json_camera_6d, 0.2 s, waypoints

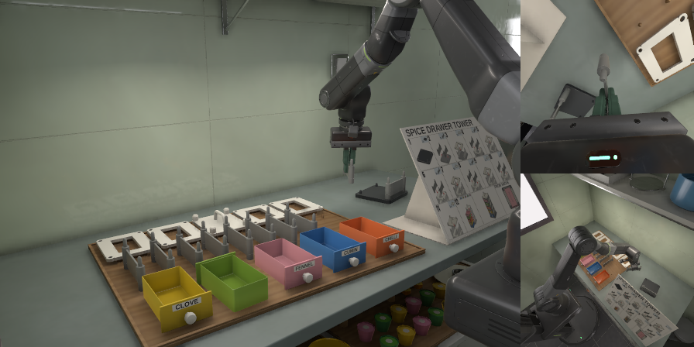R 259 -16 1225, 3 90 43, -100 1 6, 3. Base. Camera 410, -3 -97 -24
{"arm": {"position": [0.259, -0.016, 1.225], "rotation": [-0.048, 0.428, -0.903, -0.998, 0.010, 0.058], "gripper": 0.003}, "base": [0.000, 0.000, 0.000]}

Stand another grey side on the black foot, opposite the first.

{"arm": {"position": [0.281, -0.024, 1.258], "rotation": [-0.201, 0.432, -0.879, -0.977, -0.028, 0.209], "gripper": 0.000}, "base": [0.000, 0.000, 0.000]}
